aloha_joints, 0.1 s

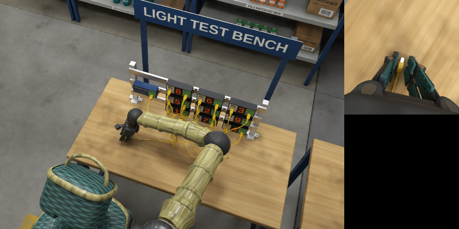R joints 78 26 75 91 88 53 -32, 735 56 859, -2 32 -95, 100 9 1, 25. Torso joints 813. Base. Camera -191 -264 2591, 54 4 -84, 11 -99 3
[1.362, 0.458, 1.302, 1.587, 1.539, 0.928, -0.550, 0.22, 0.813, 0.000, 0.000, 0.000]

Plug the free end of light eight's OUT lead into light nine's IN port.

[1.353, 0.456, 1.301, 1.579, 1.533, 0.922, -0.553, 0.22, 0.814, 0.000, 0.000, 0.000]
